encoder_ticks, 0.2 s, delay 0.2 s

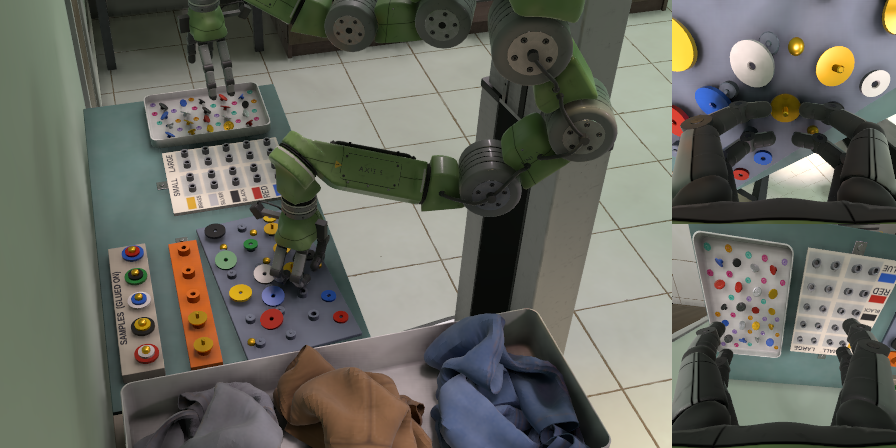R joints 35 -27 94 48 115 153 -10, 395 -418 164, 0 0 -100, 0 100 0, 126, tips 18 -74 147, 18 74 147, -18 74 147, -18 -74 147. L joints -26 -34 67 67 44 -125 114, 383 48 12, 0 0 -100, -72 -69 0, 26, tips 18 22 130, 18 -20 130, -18 -16 129, -18 17 129. Torso joints 717. Base. Camera 803 1208 1174, -30 -70 -65, -92 38 0
2447,1736,3118,2596,3359,3794,1936,126,18,-74,147,18,74,147,-18,74,147,-18,-74,147,1749,1662,2814,2812,2546,626,3343,26,18,22,130,18,-20,130,-18,-16,129,-18,17,129,717,0,0,2048

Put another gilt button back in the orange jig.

2447,1736,3119,2596,3359,3794,1936,126,18,-74,147,18,74,147,-18,74,147,-18,-74,147,1749,1653,2833,2813,2558,607,3356,10,18,18,129,18,-15,128,-18,-13,129,-18,14,129,717,0,0,2048
